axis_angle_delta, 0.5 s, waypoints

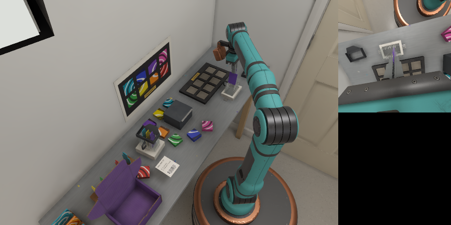R -104 -479 188, -7 10 -99, 83 56 0, 2. Base. Camera 519 373 1073, -18 -62 -77, -94 34 -5

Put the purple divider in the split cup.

position: 0.0 -0.1 -5.3; rotation: 0.06 0.11 -0.99 0.2; gripper: 0.0
base: 0.0 0.0 0.0
